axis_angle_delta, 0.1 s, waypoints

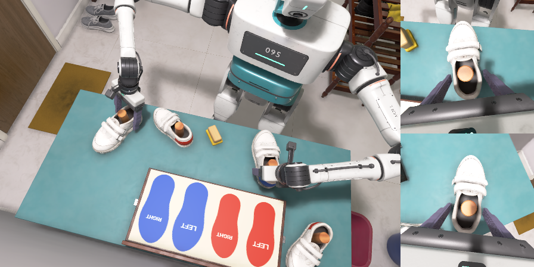R 446 -414 39, 30 -8 -95, -27 -96 0, 98. L 377 174 38, -27 -15 -95, -48 88 0, 98. Base. Camera 743 40 961, -38 -16 -91, -47 88 3

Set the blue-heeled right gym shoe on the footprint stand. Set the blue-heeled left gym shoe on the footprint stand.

right position: 0.0 0.0 0.0; rotation: 0.45 0.39 0.80 0.3; gripper: 5.8
left position: 0.0 0.0 0.1; rotation: 0.41 0.15 0.90 0.8; gripper: 5.8
base: 0.0 0.0 0.0
